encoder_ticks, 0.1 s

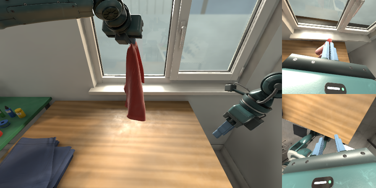R joints 69 74 -62 116 -79 85 13, 393 -277 1060, 3 33 -94, 48 -84 -27, 36. L joints 123 24 -99 91 71 -62 -115, 607 36 1318, 82 -18 -54, -21 -98 1, 3. Torso joints 465. Base. Head 0 34. Camera 118 0 1411, 82 0 -57, 0 -100 0
2829,2894,1337,3373,1152,3010,2193,36,3450,2322,917,3080,2852,1339,734,3,465,0,0,2048,2049,2440

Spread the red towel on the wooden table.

2823,2863,1347,3335,1180,2996,2104,36,3455,2340,921,3111,2851,1334,741,0,465,0,0,2048,2049,2440
